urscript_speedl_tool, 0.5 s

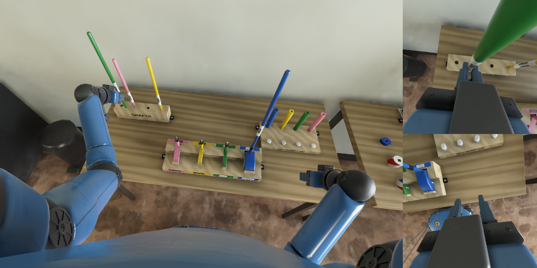R 387 684 236, 4 91 40, 99 0 -11, 41. L -376 693 622, 11 76 63, 98 1 -18, 11. Base. Camera 872, 0 85 52, 100 0 0

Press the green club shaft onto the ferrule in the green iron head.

speedl(in_tool([0.000, 0.000, 0.000, 0.00, 0.00, 0.00]), a=5) # right
rq_move(145) # right
speedl(in_tool([-0.045, 0.253, -0.111, -0.26, 0.01, 0.29]), a=5) # left
rq_move(255) # left
set_base([0.000, 0.000, 0.000])
